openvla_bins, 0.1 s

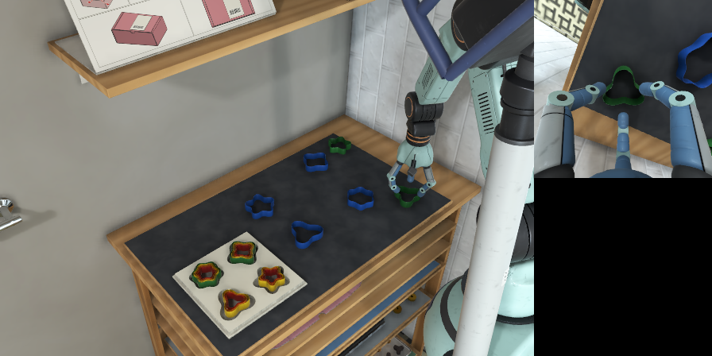R 388 22 1420, 3 79 62, -67 -44 60, 55, tips 0 -36 147, 30 18 147, -31 18 146. Base. Camera 1823, -3 -79 -62

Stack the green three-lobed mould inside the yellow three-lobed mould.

128 131 130 128 128 128 98 128 128 128 128 128 128 128 128 128 128 128 128
